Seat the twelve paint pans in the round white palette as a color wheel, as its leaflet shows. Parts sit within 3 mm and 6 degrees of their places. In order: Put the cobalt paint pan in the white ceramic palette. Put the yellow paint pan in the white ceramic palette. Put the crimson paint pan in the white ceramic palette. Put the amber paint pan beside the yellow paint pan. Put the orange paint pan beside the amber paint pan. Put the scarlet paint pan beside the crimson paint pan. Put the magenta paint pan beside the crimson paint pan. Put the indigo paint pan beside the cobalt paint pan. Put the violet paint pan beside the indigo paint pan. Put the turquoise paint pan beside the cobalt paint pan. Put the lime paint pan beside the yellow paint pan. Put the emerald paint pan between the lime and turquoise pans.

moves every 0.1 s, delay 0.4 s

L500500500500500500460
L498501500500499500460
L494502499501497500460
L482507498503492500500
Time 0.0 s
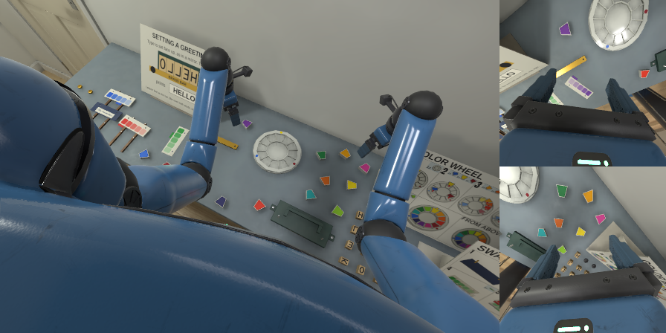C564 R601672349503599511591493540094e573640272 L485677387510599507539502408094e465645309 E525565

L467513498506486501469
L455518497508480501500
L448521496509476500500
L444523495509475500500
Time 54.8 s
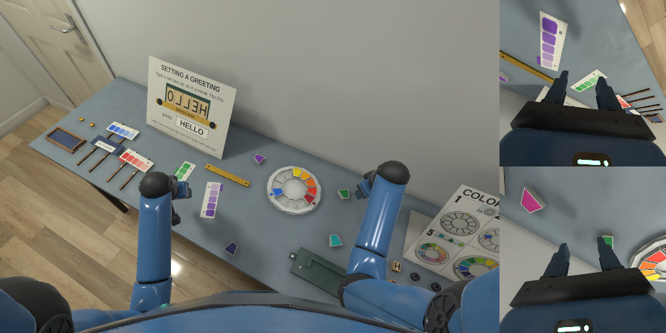C557 R615698349517597515412522458053e566653269 L443690346498593536401503489053e448656248 E500557

R523506491480494498500
R511502495490497499500
R504500498496499499500
hold
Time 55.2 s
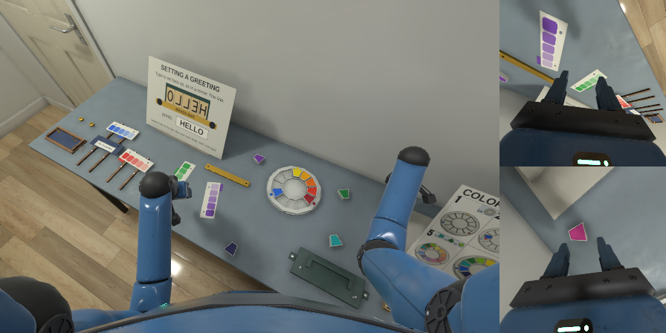C557 R635702342524594476423503436053e578644286 L442690346498593536401502489053e448656247 E500557

R499500500
hold
hold
R500502500
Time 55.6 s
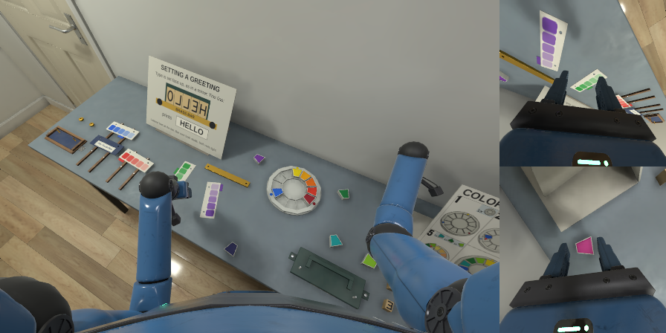C557 R637702342525592471424500435053e581641291 L443690346498593536401503489053e448656248 E500557

R500504500
R499509500
R499514500
R500516500
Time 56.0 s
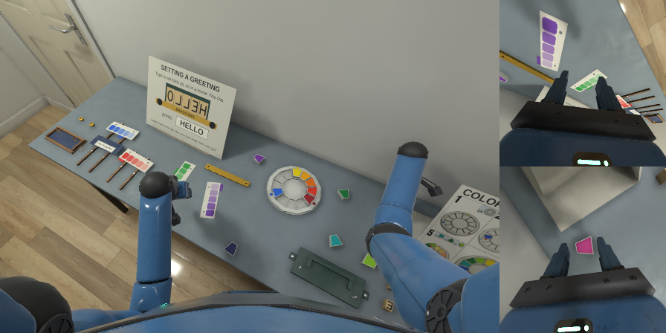C557 R636703341525592471424500435053e581641290 L443690346498593536401502489053e448656247 E500557

R500514501500500500473
R500510500
R500506500
hold
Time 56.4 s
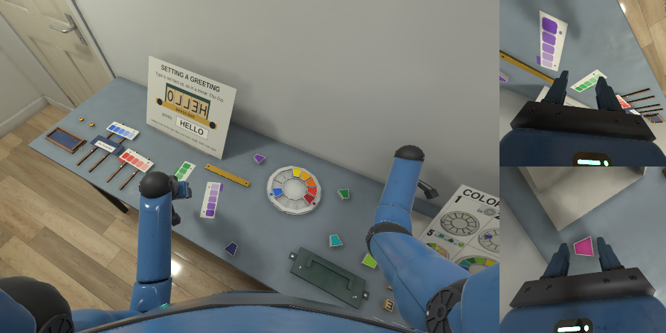C557 R636709341525592471424500435053e581641291 L443690346498593536401502489053e448656247 E500557

hold
hold
hold
hold
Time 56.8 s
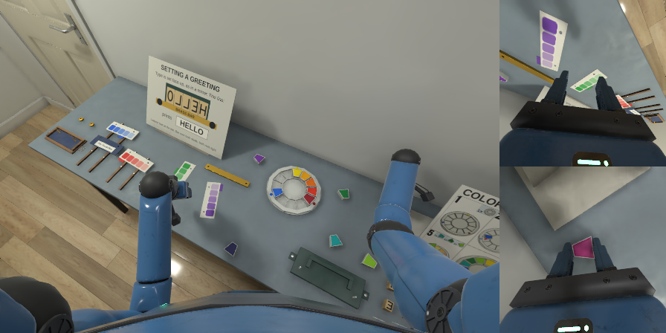C557 R636711342525592471424500435036e582640292 L443690346498593536401502489053e448656248 E500557

R500495500
R499489500
R497479500501499500500
R494470501504497501500
R481473503510492502500
R467480505516486503500
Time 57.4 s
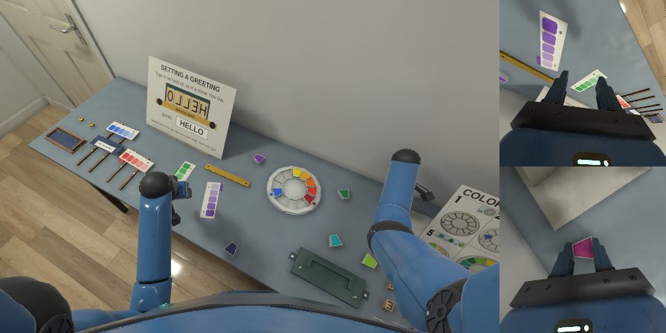C557 R636710342525592471424500435036e581641291 L443690346498593536401502489053e448656247 E500557

R453489506520480503500
R444496507520477504500
R439499506513476502500
R439500505505476500500
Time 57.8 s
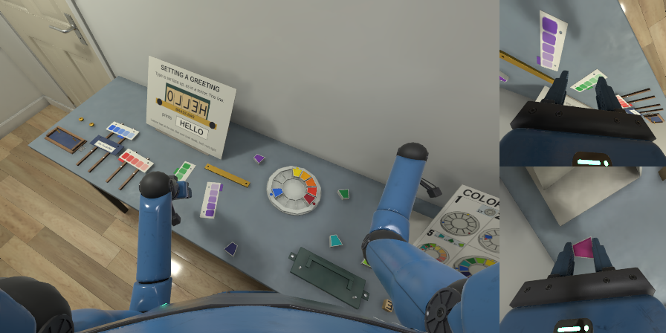C557 R630699343525595484430506429036e574648281 L442690346498593536401502489053e448656247 E500557

R440501504501477499500
R440502503501477499500
R439501503500477500500
R438501502499477500500
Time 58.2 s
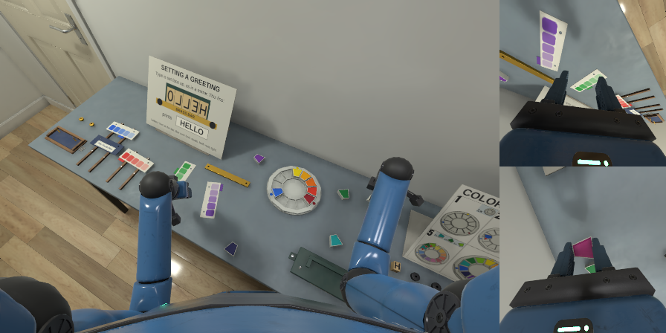C557 R606697346522597514458523412036e562654264 L443690346498593536401502489053e448656248 E500557

R440503500494478495500
R443506499489480489500
R449510501488483485500
R458514500489485484500
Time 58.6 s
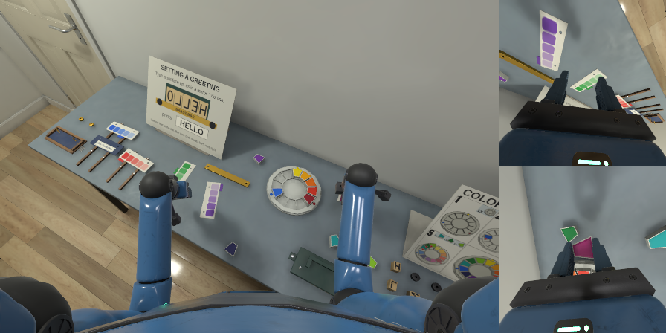C557 R579697347517596522491523403036e557655256 L443690346498593536401502489053e448656247 E500557

R472512500493490489500
R486507500497495495500
R495503499499498498500
hold
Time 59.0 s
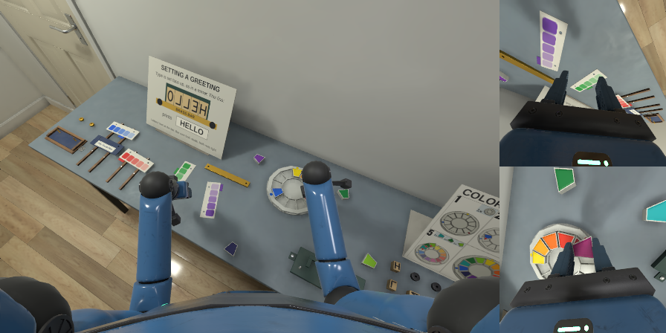C557 R556700347530595514522507403036e552655262 L443690346498593536401502489053e448656248 E500557

hold
hold
R500502501499501500500
R501505501
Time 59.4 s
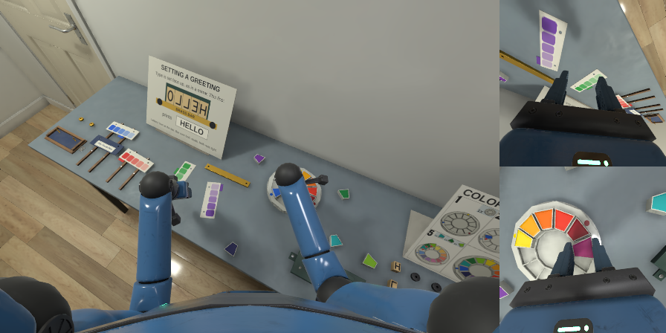C557 R550703347537592511529500404036e551654264 L443690346498593536401502489053e448656248 E500557

R501508501
R501509500
R501508500
R500506500
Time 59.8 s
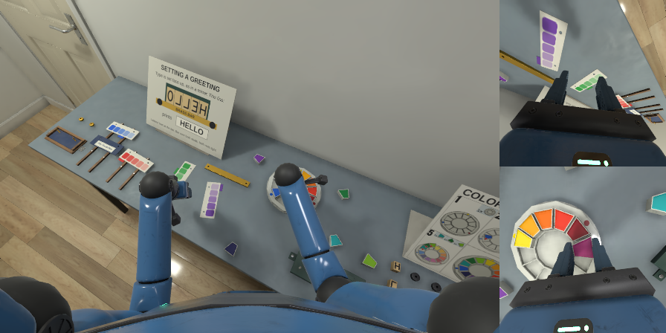C557 R550704347537592510528499404036e551654264 L443690346498593536401502489053e448656247 E500557

R499504500
R499504500
hold
R501502500
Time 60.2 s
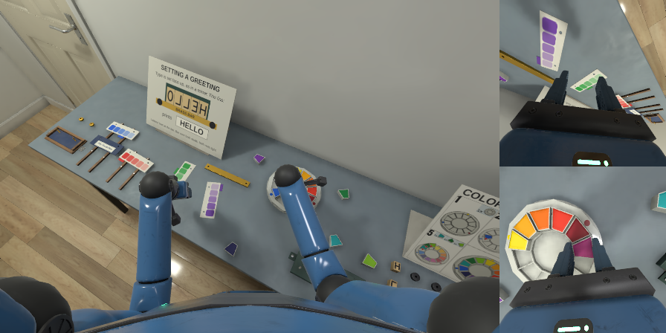C557 R550708347537592510528499404036e551654265 L443690346498593536401502489053e448656248 E500557

R501501500
hold
hold
hold
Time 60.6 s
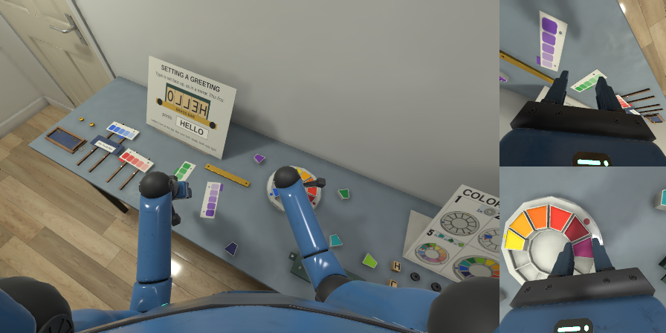C557 R550709347537592510528499404036e551654264 L443690346498593536401502489053e448656247 E500557

R501501500500500500517
hold
hold
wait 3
R500499500
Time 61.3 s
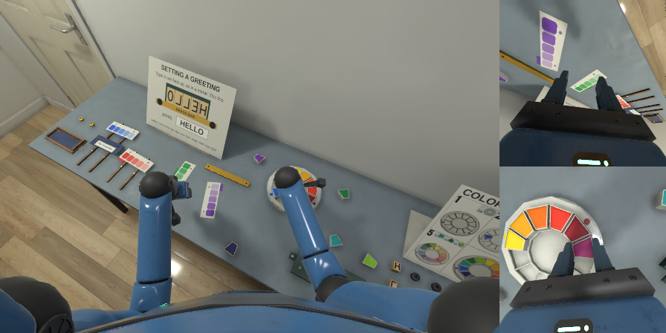C557 R550709347537592511528500404036e551654264 L443690346498593536401503489053e448656248 E500557

R500494500
R499485499501500501500
R497474498501501502500
R489473494504503508500
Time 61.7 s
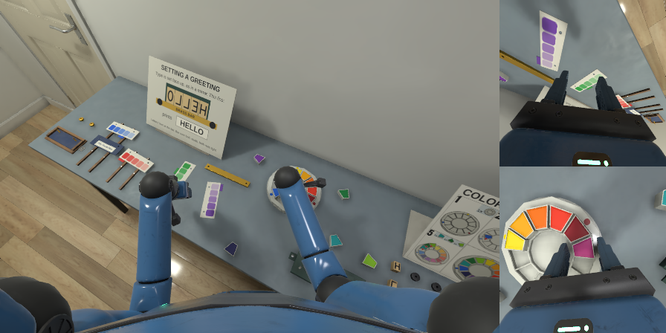C557 R550709347537592510528500404053e551654264 L443690346498593536401503489053e448656247 E500557

R475481488509507517500
R463491480512511524500
R453497474513514528500
R448499470510516528500
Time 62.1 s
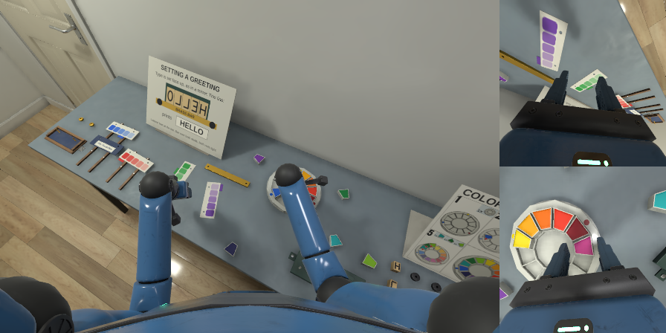C557 R548699346531594513526504404053e551654262 L443690346498593536401502489053e448656247 E500557

R447499468505517524500
R448500467500518519500
R449501466495519514500
R449502465492519511500
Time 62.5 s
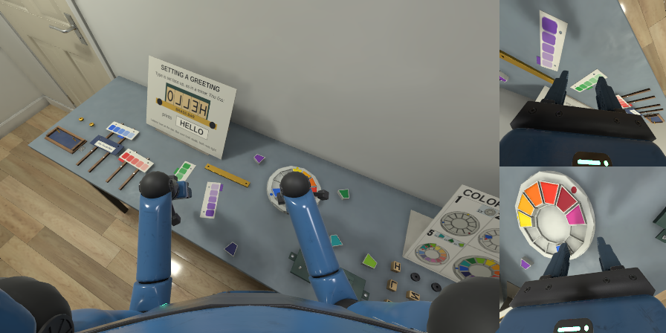C557 R529697336498596527500527404053e556656246 L443690346498593536401502489053e448656248 E500557

R450504465490519510500
R453508467490518510500
R458512470491515510500
R468512477494511509500
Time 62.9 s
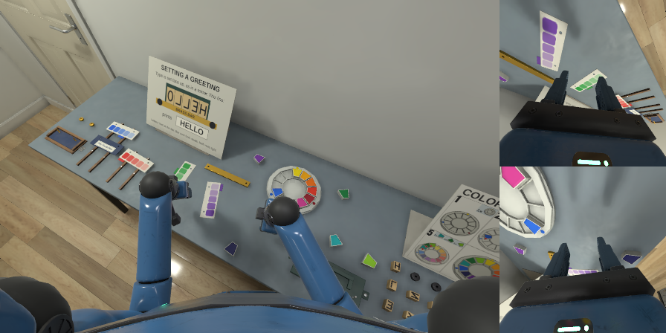C557 R506697321485595525467519407053e560655241 L443690346498593536401502489053e448656248 E500557

R481509487496507506500
R492505494498503504500
R497501498499501502500
hold
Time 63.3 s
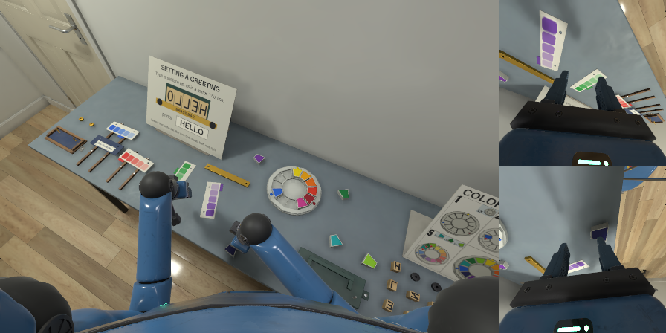C557 R489701308477595519446503416053e561655244 L443690346498593536401502489053e448656248 E500557

hold
hold
R499502500
R499505500
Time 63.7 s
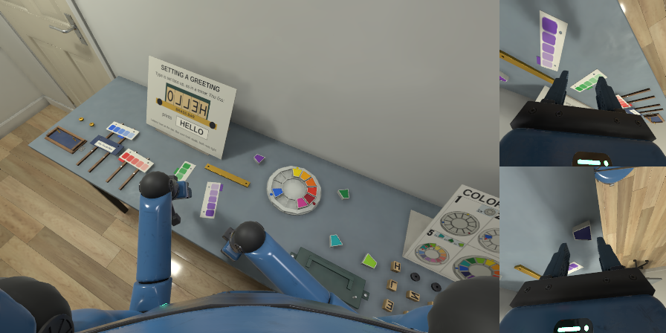C557 R486702307474595517443499418053e561655244 L443690346498593536401502489053e448656248 E500557

R499510501
R499514501501501500500
R499515500
R499515499500500500473
R500511500
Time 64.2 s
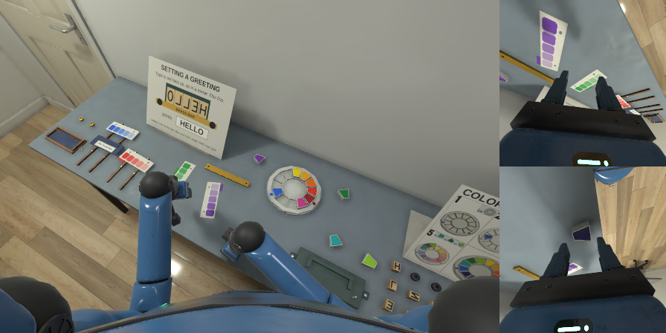C557 R486705307474595517443499418053e561655244 L443690346498593536401502489053e448656248 E500557

R500506500
hold
hold
hold
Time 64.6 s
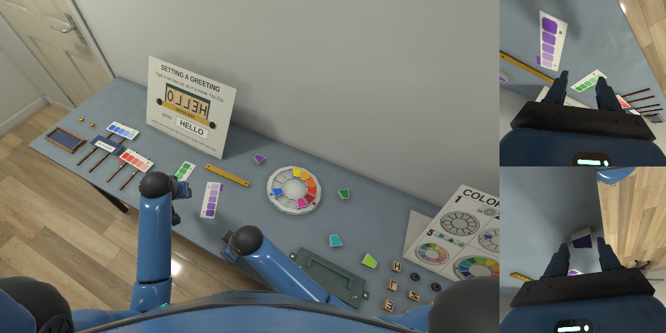C557 R486711307475595518442500418053e561655244 L443690346498593536401502489053e448656248 E500557

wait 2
L498500500500498500500
L496499499500494498500
L491499498500486496500
R500499500 L486500497500478493500
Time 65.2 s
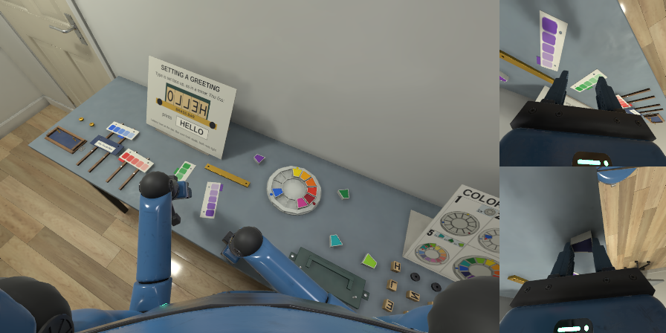C557 R486712307474595518442500418036e561655244 L443690346498593536401502489053e448656248 E500557

R500496500 L482500496500472491500
R500491501 L480500495500468490500
R499479502 L479500496501466490500
R496468505501499500500 L479500496501466490500
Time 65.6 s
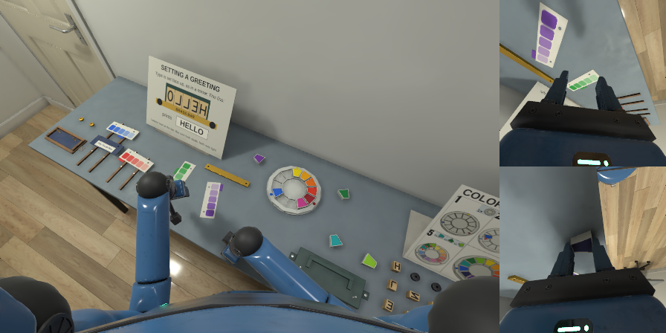C557 R486712307474595518442500418036e561655244 L439690345497593536405509469053e448656247 E500557

R488465515502497499500 L478500495501466490500
R479469527503495498500 L478500495502466491500
R470480539504493498500 L478500496503466491500
R465491546505492498500 L478500497503466490500
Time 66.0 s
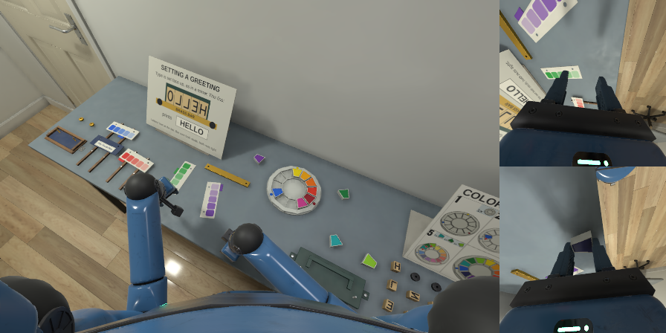C557 R485703308474595518443500418036e560656245 L429690343494594534435522427053e448656248 E500557

R463496549505492498500 L479500496503467490500
R463498549504491498500 L479500496503467491500
R463499548504491498500 L479500495503466491500
R464499547504491498500 L479499495503466491500
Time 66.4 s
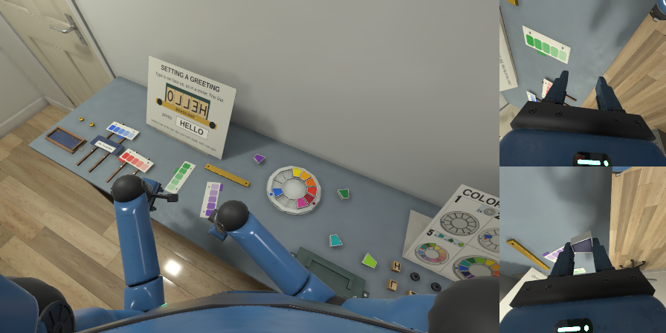C557 R471693326475594522453508412036e545654258 L419690341490594533491532406053e448656248 E500557

R467499543504492498500 L479499495504466491500
R472499536503493498500 L479500496505466491500
R482500523502495499500 L479500496505466491500
R491500512 L479499495505466491500
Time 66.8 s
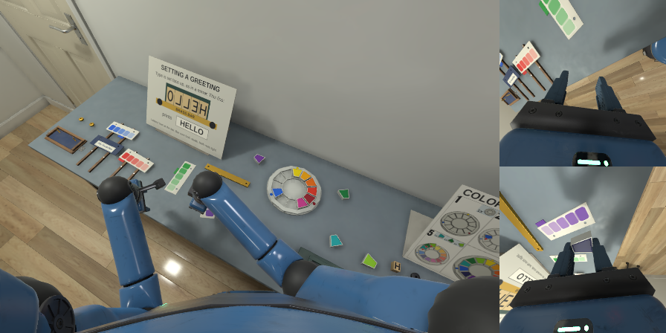C557 R456693345475594523464513407036e527647276 L410690339487594532537534414053e447656249 E500557

R497500504501500500500 L479499495506466491500
L480499496506467492500
L482499496505470493500
L484500496505475494500
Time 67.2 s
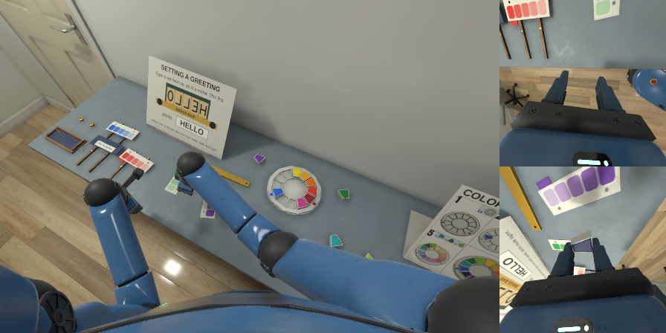C557 R448693357476594524471516406036e519639286 L400690337484594531583530453053e447656251 E500557

L489500498504483496500
L494500499502491498500
hold
L500499500
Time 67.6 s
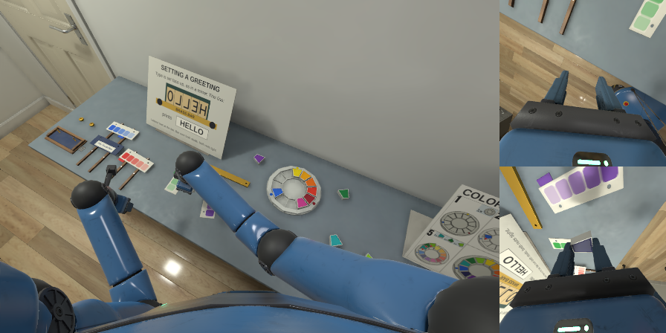C557 R447693357476594524471517406036e518639286 L392690335481593531597522494053e445656252 E500557

hold
hold
hold
B499497492
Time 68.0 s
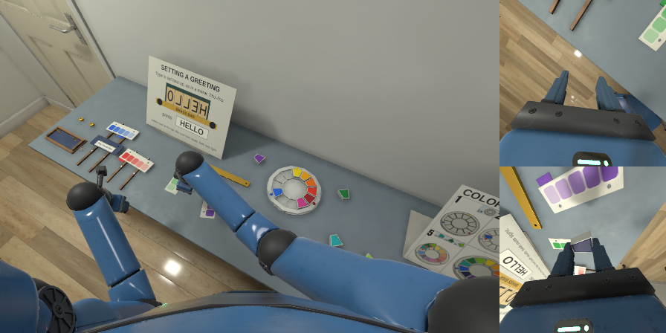C557 R447693357476594524471517406036e518639286 L391690335480593531598521499053e445656252 E500557

B497493479
B494488464
B492485452
B490481441
B489479434
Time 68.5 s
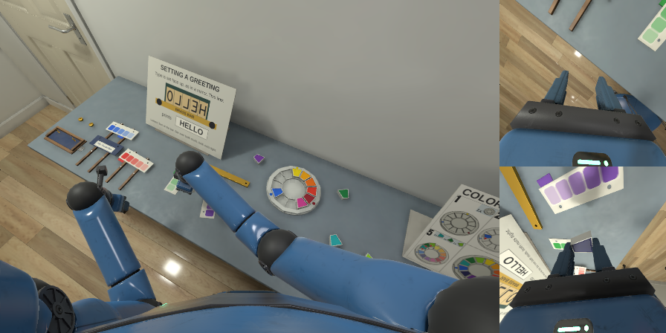C557 R448693356476594524471517406036e520639285 L392690335481593531598521499053e447656253 E500557

B488478431
B488479430
B489480433
B491482440
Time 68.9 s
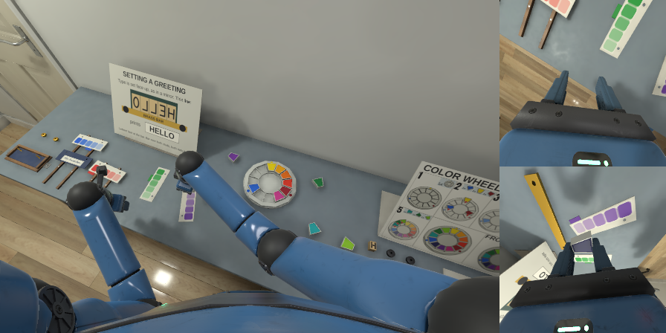C557 R447693356476594524471517406036e518639286 L391690335480593531598521499053e445656252 E500557

B492484450
B494488463
B496492476
hold
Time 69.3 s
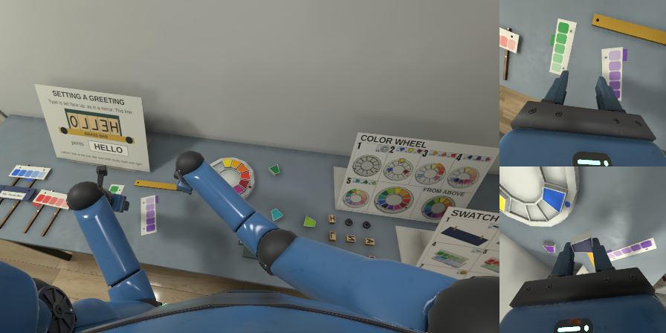C557 R447693357476594524471517406036e518639286 L391690336480593531598521499053e444656253 E500557

hold
hold
hold
hold
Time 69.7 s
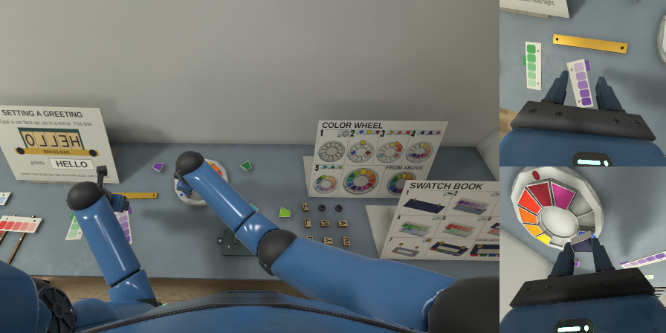C557 R447693357475594524471517406036e517639286 L391690336480593531598521499053e444656253 E500557

hold
R501503499498500501500 L502499504
R500509498496499502500 L503501511500501499500
R499517498493499503500 L507504526500504497500
